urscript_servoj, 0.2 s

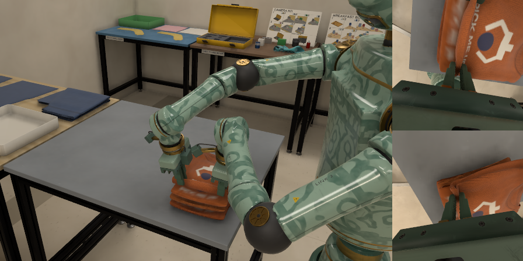R joints 88 -1 -103 50 127 -108 -78, 528 -46 86, -17 -19 -97, -24 -94 23, 9. L joints 59 15 -72 103 91 -112 101, 406 -17 84, 6 -19 -98, -25 -95 17, 12. Torso joints 340. Base. Camera 400 801 686, 9 -89 -45, -99 -12 3
servoj([1.5322, -0.0154, -1.7987, 0.8792, 2.2127, -1.8839, -1.3670]) # right
rq_move(234) # right
servoj([1.0336, 0.2630, -1.2588, 1.8061, 1.5821, -1.9528, 1.7563]) # left
rq_move(227) # left
set_torso([0.340])
set_base([0.000, 0.000, 0.0000])

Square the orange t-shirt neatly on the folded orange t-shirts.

servoj([1.5326, -0.0094, -1.7994, 0.8874, 2.2116, -1.8832, -1.3653]) # right
rq_move(238) # right
servoj([1.0338, 0.2583, -1.2604, 1.8018, 1.5812, -1.9516, 1.7563]) # left
rq_move(236) # left
set_base([0.000, 0.000, -0.0002])
